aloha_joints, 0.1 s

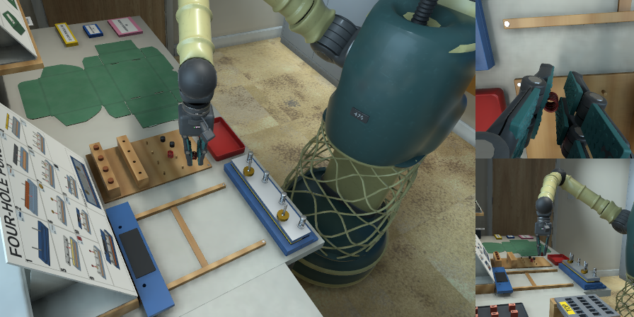R joints 134 40 43 112 -64 -66 -2, 683 -205 88, 0 0 -100, 82 -57 0, 15. Torso joints 441. Base. Camera 1132 301 756, -55 -45 -70, -70 71 11
[2.341, 0.703, 0.752, 1.959, -1.111, -1.157, -0.043, 0.13, 0.441, 0.000, 0.000, 0.000]

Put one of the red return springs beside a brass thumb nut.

[2.371, 0.661, 0.787, 2.006, -1.072, -1.160, 0.029, 0.06, 0.441, 0.000, 0.000, 0.000]
